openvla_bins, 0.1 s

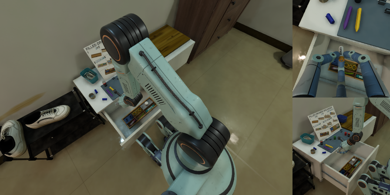R -186 33 840, -48 12 87, 80 -34 49, 10, tips 0 -13 146, 12 7 146, -10 6 145. Base. Camera 1048, 0 -46 -89

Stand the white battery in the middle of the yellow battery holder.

144 128 133 123 136 108 0 128 128 128 128 128 128 128 128 128 128 128 128
